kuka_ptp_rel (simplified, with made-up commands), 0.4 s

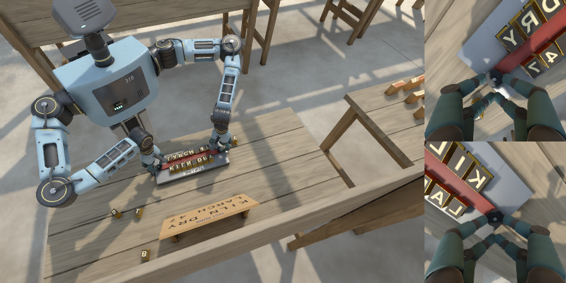R joints 70 32 -97 130 -114 88 -9, 281 -55 916, 0 0 -100, 32 -95 0, 22, tips 18 -19 130, 19 19 130, -19 5 130, -19 -5 130. L joints 93 60 -114 115 -99 69 -101, 415 242 914, 1 0 -100, -92 -38 -1, 22, tips 18 18 129, 19 -20 130, -19 -6 130, -19 3 131. Torso joints 760. Base. Camera 797 -151 1791, -41 36 -84, 68 74 -1

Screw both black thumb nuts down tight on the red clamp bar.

R: GRIP(6.6)
L: PTP_REL {A1 0.11, A2 -0.12, A3 -0.13, A4 -0.04, A5 0.10, A6 -0.02, A7 -1.94}
L: GRIP(7.1)
